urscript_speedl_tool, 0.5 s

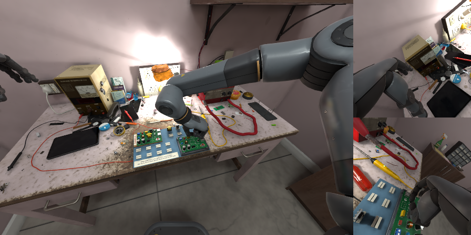R 78 403 318, -1 100 0, 100 1 8, 0, tips 17 37 108, 25 54 109, 6 44 63, -13 42 57. L -500 181 335, 0 100 -1, 21 -1 -98, 96, tips 17 13 122, 29 -106 123, 6 -107 125, -18 -107 121. Base. Head 0 43. Camera 465, 0 68 73, 100 0 0

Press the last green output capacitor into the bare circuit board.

speedl(in_tool([0.013, 0.030, 0.017, 0.01, 0.00, 0.00]), a=5) # right
rq_move(255) # right
set_thumb([0.000, 0.000, 0.000]) # right
set_index([0.000, 0.000, 0.000]) # right
set_middle([0.000, 0.000, 0.000]) # right
set_ring([0.000, 0.000, 0.000]) # right
speedl(in_tool([0.000, 0.000, 0.000, 0.00, 0.00, 0.00]), a=5) # left
rq_move(0) # left
set_thumb([0.000, 0.000, 0.000]) # left
set_index([0.000, 0.000, 0.000]) # left
set_middle([0.000, 0.000, 0.000]) # left
set_ring([0.000, 0.000, 0.000]) # left
set_base([0.000, 0.000, 0.000])
set_head([0.00, 0.00])
